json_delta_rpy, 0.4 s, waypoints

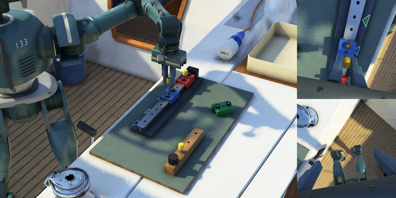R 449 -72 344, 0 0 -100, 0 -100 0, 110. L 242 522 117, 0 0 -100, -75 -66 0, 15. Base. Camera 1438 111 956, -78 22 -59, 29 96 -3

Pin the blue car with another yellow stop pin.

{"right": {"position": {"x": -0.1, "y": 0.0, "z": 0.1}}, "left": {"position": {"x": -2.6, "y": 2.5, "z": -16.0}, "rotation": {"roll": -0.1, "pitch": -0.2, "yaw": 0.1}, "grip": 0.07}, "base": {"forward": 0.0, "left": -0.1, "turn_left": 0.0}}
